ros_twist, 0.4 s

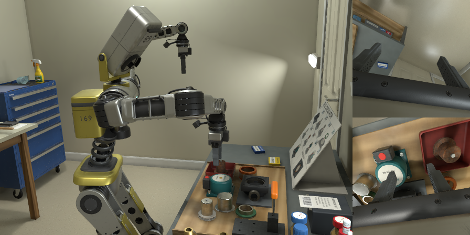R 423 -92 120, 0 0 -100, 27 96 0, 60. L 311 448 404, 0 0 -100, 0 100 0, 110. Base. Camera 288 -1325 615, -1 97 -25, 100 0 -4

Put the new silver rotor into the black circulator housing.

right_twist: {linear: {x: -0.057, y: -0.206, z: 0.006}, angular: {x: 0.00, y: 0.00, z: 0.00}}
right_gripper: {position: 0.060}
left_twist: {linear: {x: 0.000, y: 0.000, z: 0.000}, angular: {x: 0.00, y: 0.00, z: 0.00}}
left_gripper: {position: 0.110}
cmd_vel: {linear: {x: 0.000, y: 0.000}, angular: {z: 0.000}}
